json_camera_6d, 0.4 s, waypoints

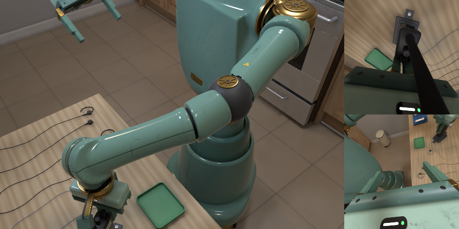R -189 -228 843, 59 79 14, -69 59 -42, 110. L -141 223 734, 4 69 73, -95 -21 24, 7. Camera 1628, -1 -71 -70
{"right": {"position": [-0.189, -0.228, 0.843], "rotation": [0.411, -0.154, -0.898, -0.691, 0.591, -0.417], "gripper": 0.110}, "left": {"position": [-0.141, 0.223, 0.734], "rotation": [-0.319, 0.697, -0.642, -0.947, -0.208, 0.245], "gripper": 0.007}}

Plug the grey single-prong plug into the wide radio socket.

{"right": {"position": [-0.190, -0.227, 0.843], "rotation": [0.411, -0.154, -0.899, -0.691, 0.591, -0.417], "gripper": 0.110}, "left": {"position": [-0.144, 0.228, 0.729], "rotation": [-0.324, 0.685, -0.652, -0.946, -0.212, 0.247], "gripper": 0.000}}
